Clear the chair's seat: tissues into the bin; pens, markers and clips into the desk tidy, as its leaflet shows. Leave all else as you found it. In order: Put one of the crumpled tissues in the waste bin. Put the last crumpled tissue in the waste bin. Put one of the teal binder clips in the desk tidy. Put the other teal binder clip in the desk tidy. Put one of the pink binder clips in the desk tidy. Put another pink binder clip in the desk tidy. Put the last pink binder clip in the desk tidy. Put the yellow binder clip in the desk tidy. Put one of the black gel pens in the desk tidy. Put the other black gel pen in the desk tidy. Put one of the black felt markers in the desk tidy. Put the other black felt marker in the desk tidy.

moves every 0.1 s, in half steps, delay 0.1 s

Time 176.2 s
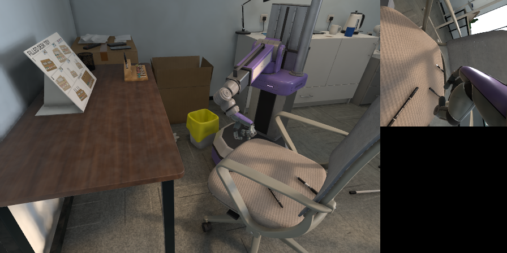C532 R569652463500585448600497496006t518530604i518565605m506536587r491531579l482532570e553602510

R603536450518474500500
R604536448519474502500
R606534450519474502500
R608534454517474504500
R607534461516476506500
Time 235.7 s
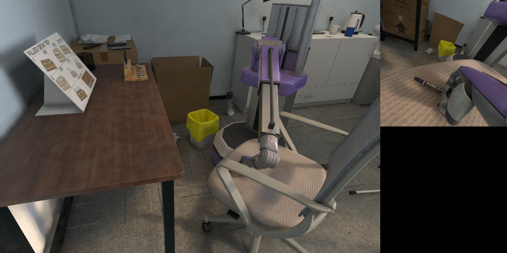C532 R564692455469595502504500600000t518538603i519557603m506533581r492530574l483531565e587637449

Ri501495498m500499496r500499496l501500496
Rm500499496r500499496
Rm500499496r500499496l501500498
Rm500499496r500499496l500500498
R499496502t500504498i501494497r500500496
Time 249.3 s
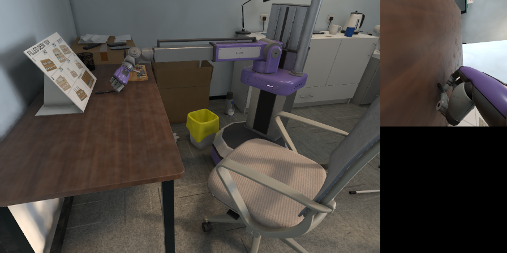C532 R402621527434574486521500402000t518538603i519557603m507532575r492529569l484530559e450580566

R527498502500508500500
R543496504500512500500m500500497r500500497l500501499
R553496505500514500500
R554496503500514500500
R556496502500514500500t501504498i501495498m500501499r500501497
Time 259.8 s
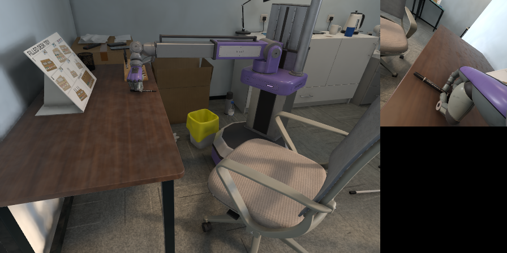C532 R436622530508600500498500400000t518538603i519557603m507532575r492529568l483530559e453573564

Rm500500497r500500496l500501499
hold
R500492500t500505497i501493496m500501498r500500497
R500478500t501506497m500501498r500500497
R503476500t501507497i502491495
Rl501500500
Rt501507496
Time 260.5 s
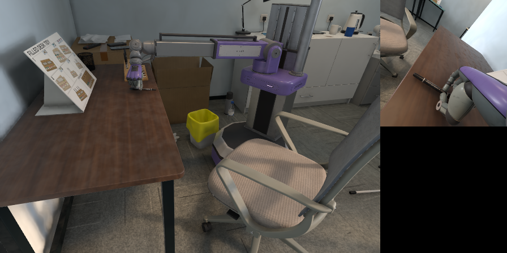C532 R436620530508600500498500400000t518538603i519556603m507532570r492528565l483531557e453571564

hold
hold
R502488501499500507500
R502476501500500516500
R502464501501500524500
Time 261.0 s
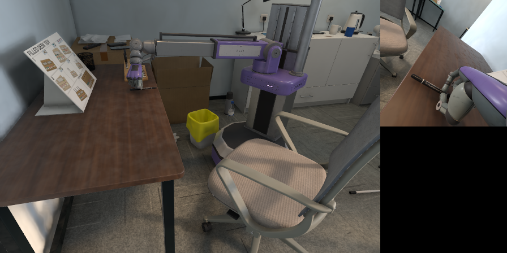C532 R436619530506600500498500400000t518538604i521555603m507533570r492528564l483531556e454570564

R506456502500500528500
R525456507500498528500
R547460515500498528500
R579474526498498522500
R599486537495496512500
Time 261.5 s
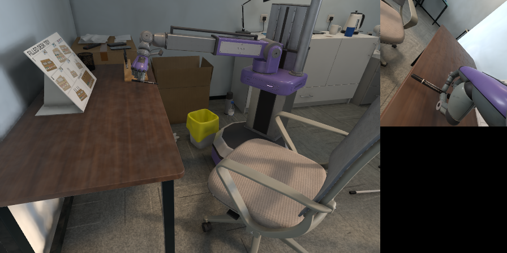C532 R440608531481598500499500400000t518538604i521555603m507533570r492528564l483531556e470561565

R587490545494492511500
R560488549491488514500t502508495i500494496l500500501
R525486552489486517500
R497484552486484520500
R475482549487484523500
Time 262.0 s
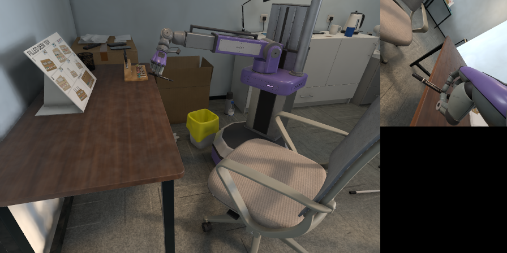C532 R458605543467594491507493401000t518538604i521555603m507533570r492528564l483531556e493561580

R467480550487486525500
R464478550488488527500
R465476552488488527500
R467474553490490528500
R467474556489492530500
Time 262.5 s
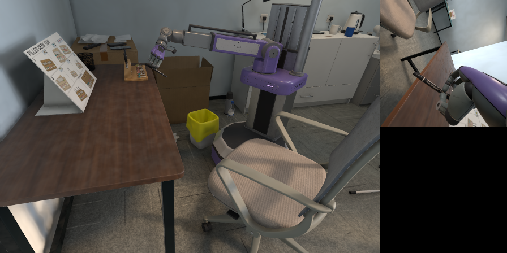C532 R449599556449582475523485404000t519538604i520555603m507533570r492528564l483531557e490563596

R467472556490492531500
R467470559492494532500
R469470560492496532500
R473470561492498532500
R474468564493498533500
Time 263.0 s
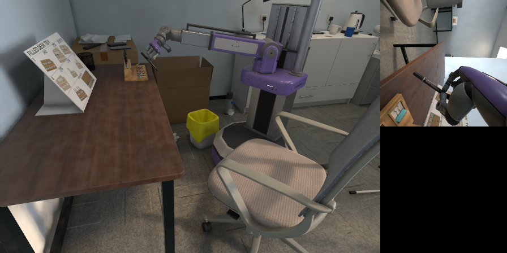C532 R439590571430561464534485407000t519538604i520555603m507533570r492528564l483531557e487563613

R474466567495500535500
R475466568495502535500
R474466569495502535500
R470466571495504535500t501509494i500494497
R462466575496506533500
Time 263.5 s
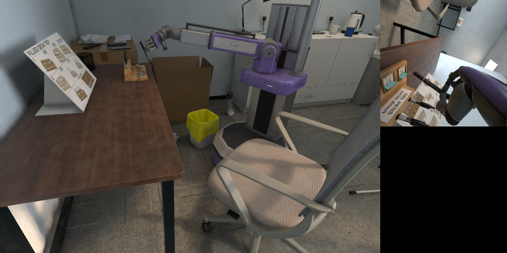C532 R431580589414534461538491408000t519538604i520555603m507533570r492528564l483531557e487564629

R447468578499506530500
R428472578498506527500
R412480570499504520500
R405490559500504513500
R407508548499504507500
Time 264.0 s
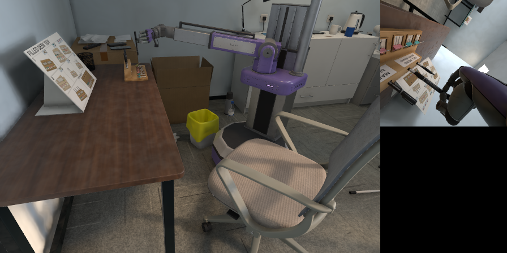C532 R414572610407510464536499407000t519538604i519555603m507533570r492528564l483531557e474565646

R418526536499502504500
R449540521500502503500
R484544507
R501528498
hold
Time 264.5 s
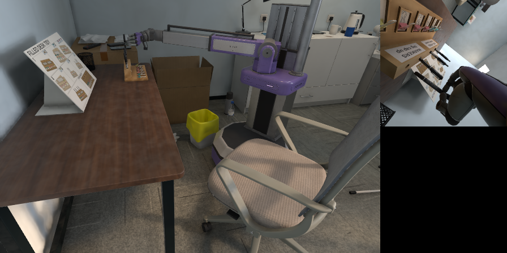C532 R396580619406506466535500406000t519538604i519555603m507533570r492528564l483531557e457573654

hold
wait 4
R501498498
hold
hold
R501506498
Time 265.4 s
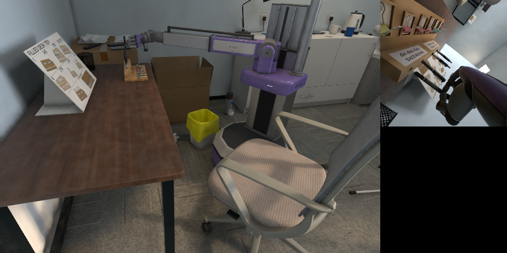C532 R396581618406507466534500406000t519538604i519555603m507533570r492528564l483531557e458574654

R504512498502500501500
R504510498
hold
hold
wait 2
R502498504
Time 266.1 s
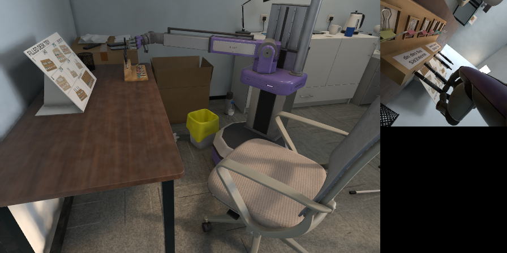C532 R397583618406506466534501406000t519538604i519555603m507533570r492528564l483531557e458576654

Rt501509493i501495497
R502500501
hold
R501502498
hold
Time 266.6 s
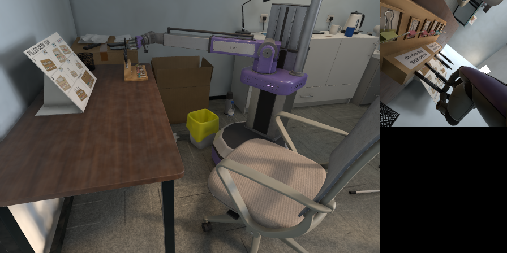C532 R397584619406506466534501406000t519538604i519555603m507533570r492528564l483531557e458576654

R501502498503500500500
R503504500
R501506498
R501506498
R501508498501500498500
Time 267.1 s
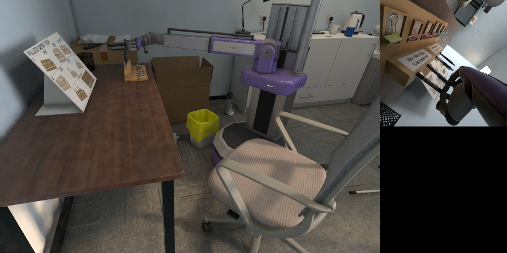C532 R397585619406507466534502406000t519538604i519555603m507533570r492528564l483531557e458577654

R501510498
R501510498503500500500
R501508498503500500500
R501508498
R500508500
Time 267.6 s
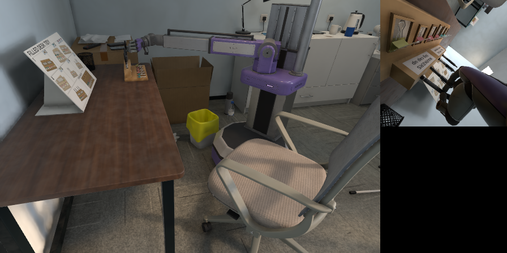C532 R397588618406508466534503406000t519538604i519555603m507533570r492528564l483531557e458579654

R500508500
R503508500
R503508500
R501508498
R501510498
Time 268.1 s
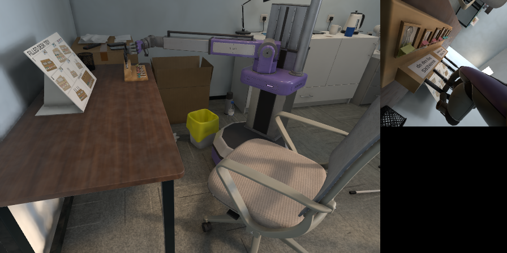C532 R397591619406508466534503406000t519538604i519555603m507533570r492528564l483531557e458581654

R503510500
R502508501
R502508501
R501510498
R501508498
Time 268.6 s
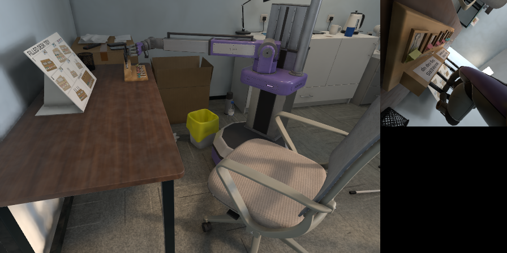C532 R397594619406508466534503406000t519538604i519555603m507533570r492528564l483531557e458584654

hold
hold
hold
Rt500505497i500497499r500500499
Rt501500500i500499500r500499500
Rt500499500i500501500r499500500
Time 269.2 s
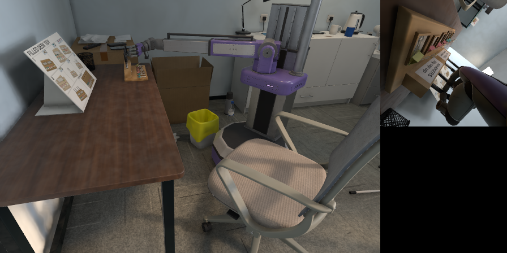C532 R397595619406508466534503406000t518538604i519556604m507533570r492528564l483531557e458585654

Rr500500499
Rt500499500i500501500r500500499
Rt500498499i500501500
Rt500495500i499506501m500500503r500500503l500500502
Rt499492500i498509501m500502506l500499506
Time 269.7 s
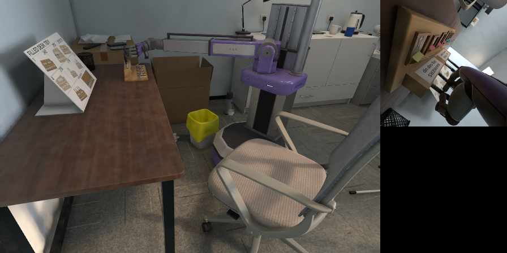C532 R397595619406508466534503406000t519536604i519557604m507533570r492528565l483531557e458585654

Rt499492502i498509501m500502508r499502507l500501507
Rt499496501i499505501m499500509r499501506l500500506
Rt500499500m499500507l500501507
Rm499502507r500501503l500501506
Rr500501503l500502505
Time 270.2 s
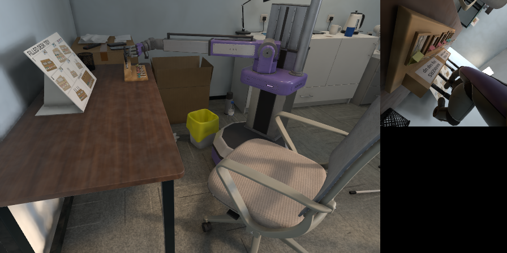C532 R397595619406508466534503406008t518528605i518567605m506534582r491529574l482531566e458585654

Rr500501503l500501502
Rm500501502r500501502l500501502
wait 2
R510496503t499497500i500503500l500500501
R521492506t499494501i499507500
R531490510t499491502i499509500
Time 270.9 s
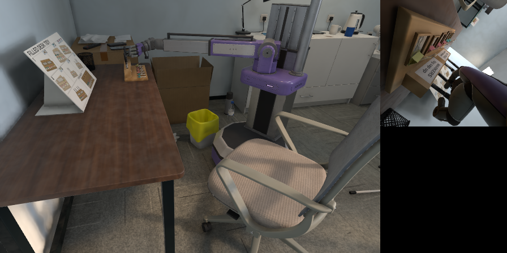C532 R397595619406508466534503406010t518527604i517568606m506536587r492531578l482532570e458585654

R535488511t498490503i498510502
R535486514t498489507i498510507
R536486516500502500500t499489510i499511511
R533484519502504501500t499490512i499509512
R528480523t500494508i500506508
